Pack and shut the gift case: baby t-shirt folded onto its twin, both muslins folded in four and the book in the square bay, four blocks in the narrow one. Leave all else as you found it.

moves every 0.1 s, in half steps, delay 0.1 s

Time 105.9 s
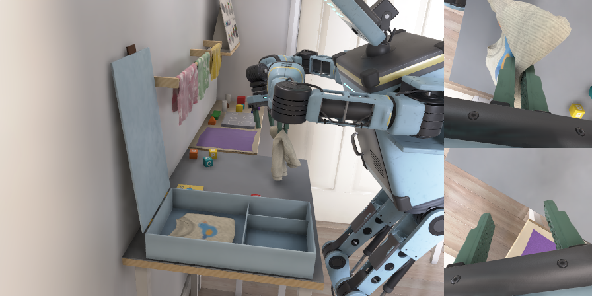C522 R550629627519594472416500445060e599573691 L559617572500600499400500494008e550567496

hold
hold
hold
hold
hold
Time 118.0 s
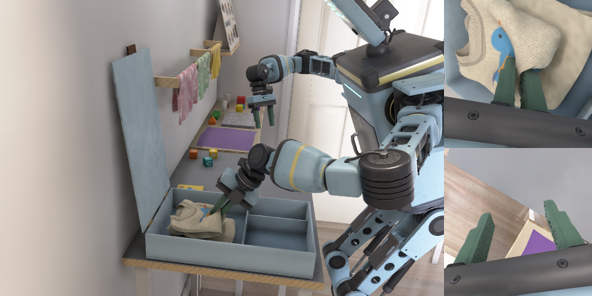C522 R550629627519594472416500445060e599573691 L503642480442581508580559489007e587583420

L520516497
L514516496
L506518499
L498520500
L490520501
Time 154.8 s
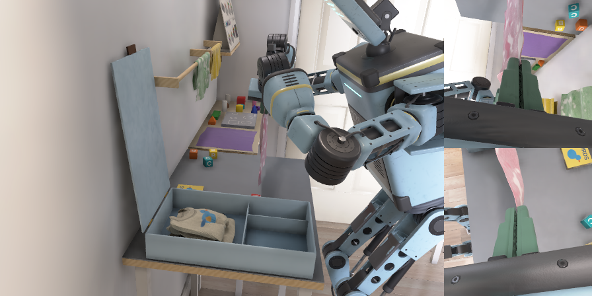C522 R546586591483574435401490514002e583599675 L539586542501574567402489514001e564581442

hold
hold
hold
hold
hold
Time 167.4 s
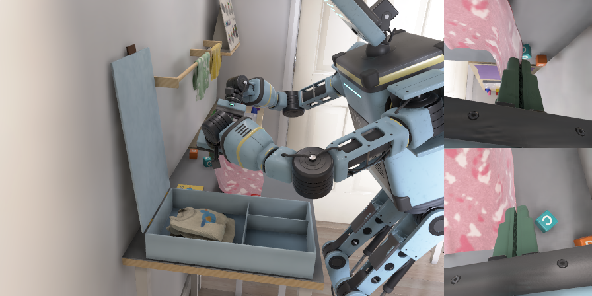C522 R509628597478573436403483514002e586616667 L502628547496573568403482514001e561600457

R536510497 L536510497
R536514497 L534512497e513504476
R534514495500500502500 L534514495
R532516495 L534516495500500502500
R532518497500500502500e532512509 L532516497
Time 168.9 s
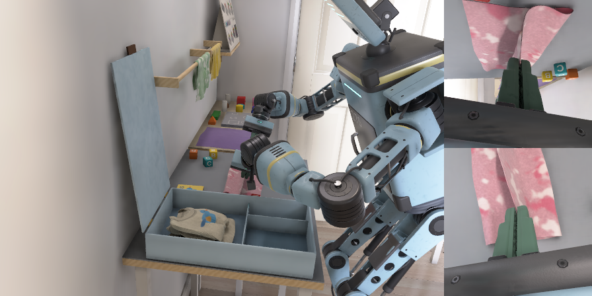C522 R535644594473572436404476514002e610622676 L528645544493572569404477515001e575609442

R518532497 L518532497500500502500
R516534498500500502500 L516534498500500502500
R514534498 L516534498500500502500
R514530498500500502500 L514530498500500502500
R510522499 L510522499
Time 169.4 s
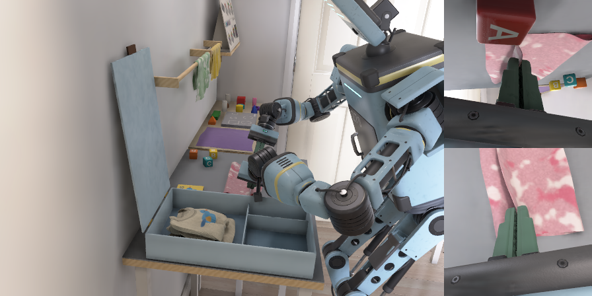C522 R539653593472572436404475514002e615624676 L533653543491572569404475514001e579613440

R506514499 L506514499
R502508500
hold
hold
hold
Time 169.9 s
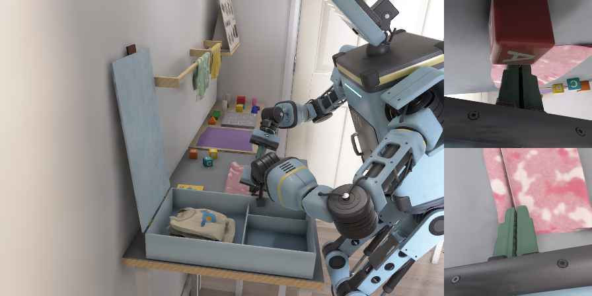C522 R541656593471572436404474514002e616624676 L534656543491571569404474514001e580613440

hold
R500496500500500500510 L498502498498498500510
R500494500500500500514 L498498498498498500514
R500492500 L498496498
R500494498 L498494498
R500496500 L500496500
R500500500502500500500
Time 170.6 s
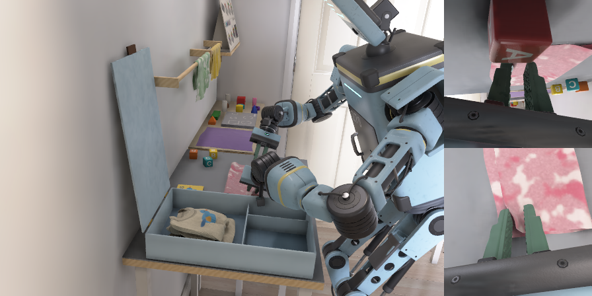C522 R541655593471571436404474514016e616624676 L533655543490572569404474514015e580613440

hold
hold
R502496502 L500496498
R503492506500500500503 L501492494
R505488509 L502488490
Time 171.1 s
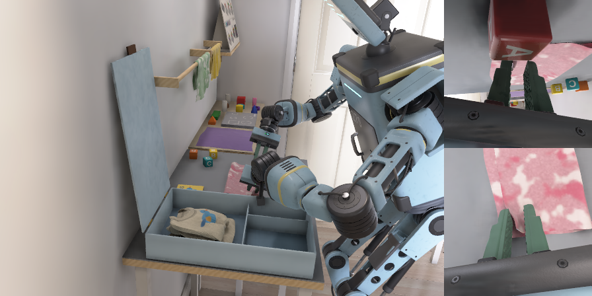C522 R541654593471572437404474514016e616624676 L533655543490572569404474514015e580613440

R508484513 L502482488500500500503
R508482515 L504480485
R508480515498500500500 L504480483
R508480515 L504480483
R508482513 L502480486
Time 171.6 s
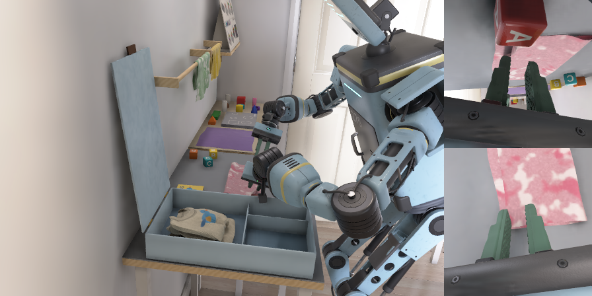C522 R543649597471572436404474514019e618618681 L534649539490572569404474514018e582609435

R505488509 L502486490
R503492508 L501492494
R501496504 L499496496
hold
hold
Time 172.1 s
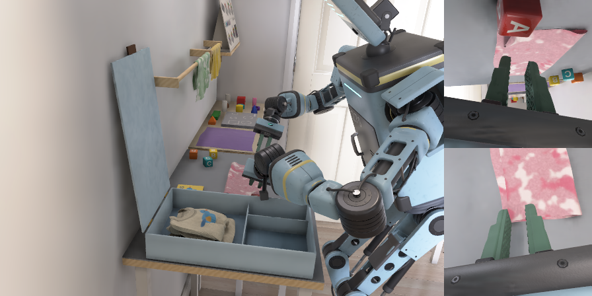C522 R544647599471571436404474514019e619616683 L535646536490572569404474514018e582608434

hold
R498498500502504498500 L502500502498502500500
R494496499503510493500 L503498504494506499500
R488496498506516489500 L503496508490512499500
R481494497510522486500 L503494510486516500500
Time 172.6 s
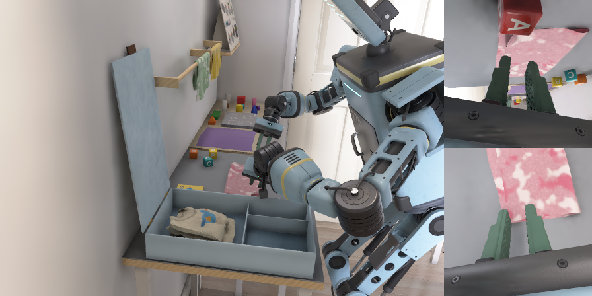C522 R543646599470575440405478520019e617618681 L535646537494575566405475519018e580607436

R479492497512526484500 L506492511482520499500
R479492497512526484500 L508490511480520499500
R479492497512526484500 L508492511480520499500
R481492497512526484500 L506492511480520499500
R481492497510528482500 L506492511482520499500
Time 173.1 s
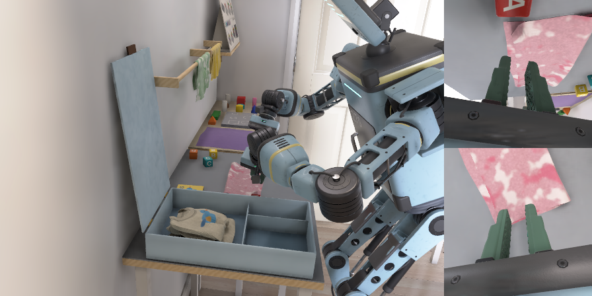C522 R537644598470585457410489542019e605621674 L537644540505586551411481541018e570603444

R481492497510528482500 L505492509482518499500
R481492497512526484500 L505490509479518497500
R481492497512526484500 L505490509479520497500
R481492497511526482500 L505490509482520499500
R481492497511528482503 L505492509482520499500
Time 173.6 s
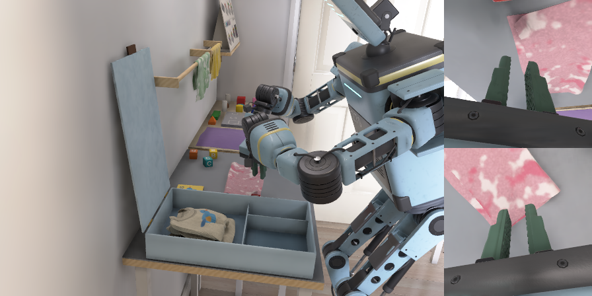C522 R532641597475593473423498563019e591623665 L539642543515594532420492559018e562598455

R483492492512528484500e451490467 L504492512482520501500
R482494490510526484500e452480475 L506494515482522503504e474476542
R480498489508528487500e455474480 L507498517487526506500
R478502485506530489504e459474480 L505500519493530509503
R477504481504530489500e462476477 L505502519496532511500
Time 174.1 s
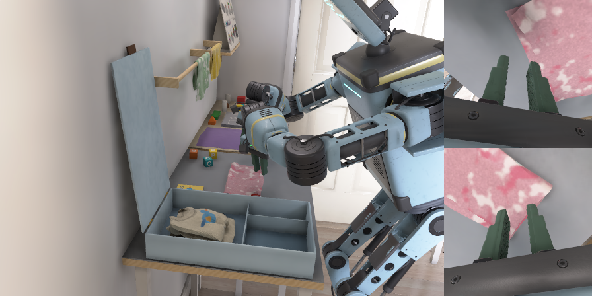C522 R527640594482597486440501580026e581619658 L540641546516597516434499575025e556593464

R477502479504528489503e462476475 L505504521496532511503
R477502479504528489500e464476473 L506504525496530511500
R479504479504530489500e466474473 L506504523494530511500
R479504479504530489500e466472473 L506502523494532511500
R477504479504530489505e468474472 L506504523496532511505
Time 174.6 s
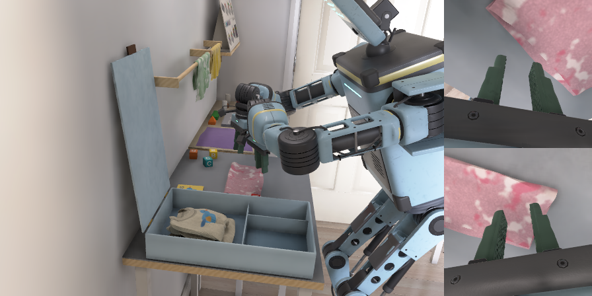C522 R520641588491599495469502595029e569610650 L542641553509599506462498593028e553590475

R479506479504530489500e469474470 L504506524496532511500
R480506477504530489500e471474470 L504506524496530511500
R484510472502528490500e473476468 L502508528496530511500
R489514467502528490505e477480467 L498512531498532510505
R496520462501526490500e481484466 L495520533499532510500
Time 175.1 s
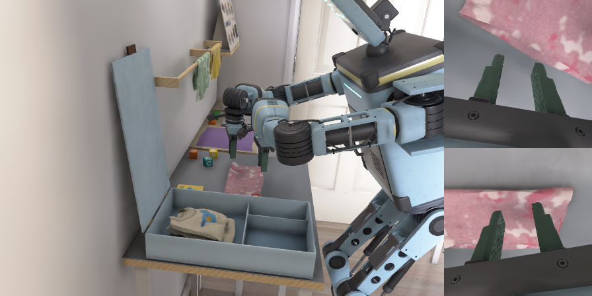C522 R515644581501600500497500600039e561604641 L542644561499600500492499600038e551589484

R500526458501524492500e485490466 L493528535499532508500
R502532461501522494500e491502467 L495534533499528506500
R503536467499516496500 L494538525501520506500
R501536482500508498500 L496536513501510504500
R499530492 L499528504
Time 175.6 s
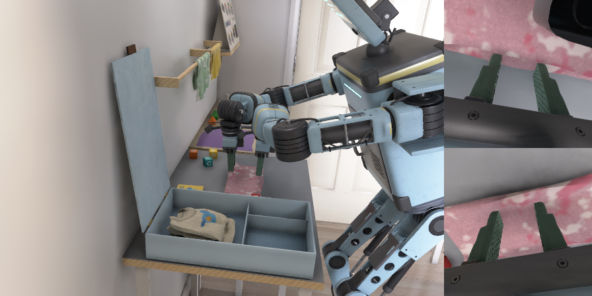C522 R515653572507600499514500599039e559605633 L541653568494600501514500599038e552592491

R500516498 L500516502
R502504502498500500500
R500500502
hold
L500500498
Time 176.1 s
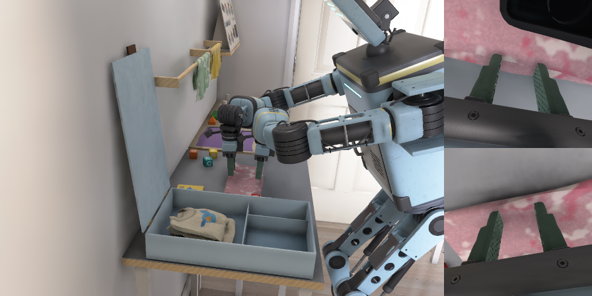C522 R515655572507600499514500599039e559606633 L541655568494600501514500599038e552593492

R500502498 L500502498
R500506500 L502506500
R500510500 L502510500
R500514500 L502512500
R502516500 L502514498500502500500
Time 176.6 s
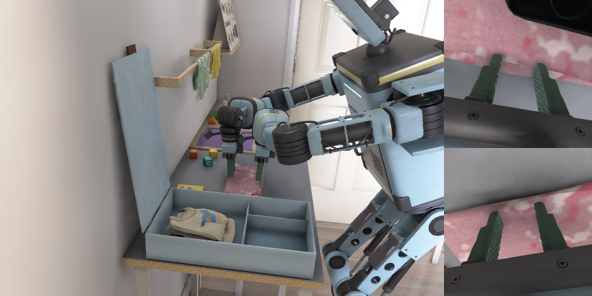C522 R515657572507600499514500599039e560606632 L541657568493600501514500599038e553594492

R500516500502500500500 L502514498
R500512500 L500512500
R500508500 L500508500
R500504500
hold
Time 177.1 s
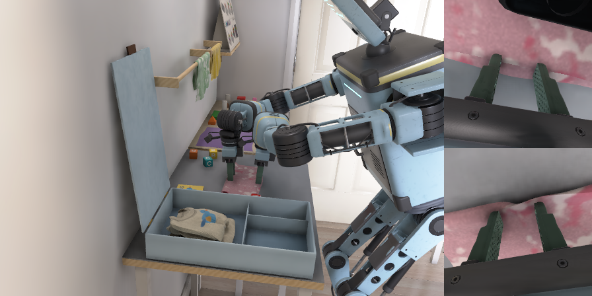C522 R516660572507600499514500599039e560607632 L541659568494600501515500599038e553595492

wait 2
R500502500 L500502500
R500504500 L500504500
R500506500
R500506500 L500506500
R500508500
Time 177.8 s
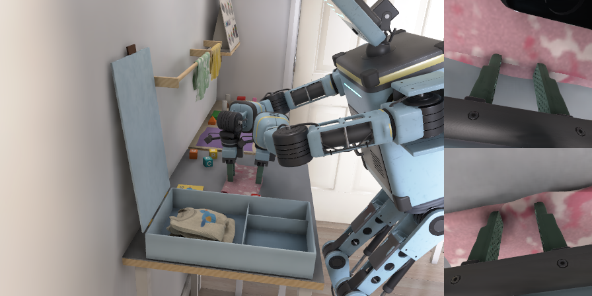C522 R516660571507600499514500599039e560608632 L541660568493600501515500599038e553595492

hold
hold
R502506500500500500495 L500506500500500500494
hold
hold
R500506502
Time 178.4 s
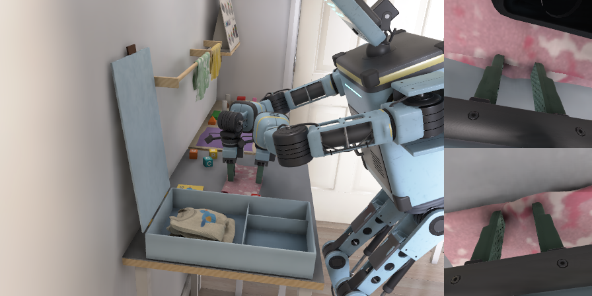C522 R516660571506600499514500599034e560608632 L541659568493600501515500599033e553595491

R500506502500500498493 L500504498500500500494
hold
R500506502500500498494 L500506500500500500494
hold
R500506500500500500493 L500506500500500500494
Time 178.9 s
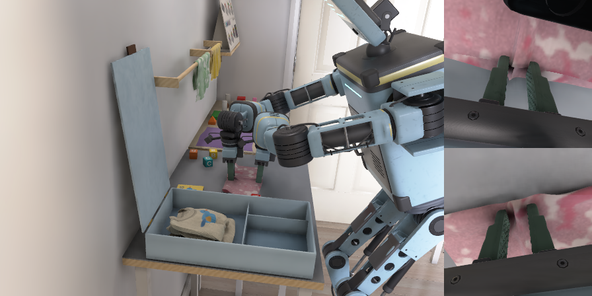C522 R516660571507600499514500599022e560608632 L541659568493600501515500599021e553595491

hold
R500508502500502500494 L500506500500500500494
hold
R500506502502500498494 L500506500500500500494
R500506502502500498494 L500506500500500500494
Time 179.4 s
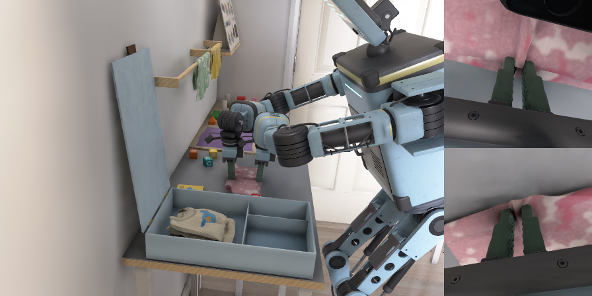C522 R516660571506600499515500599011e560608632 L541659568493600501515500599011e553595491

hold
hold
hold
R500508500500500500490
hold
hold
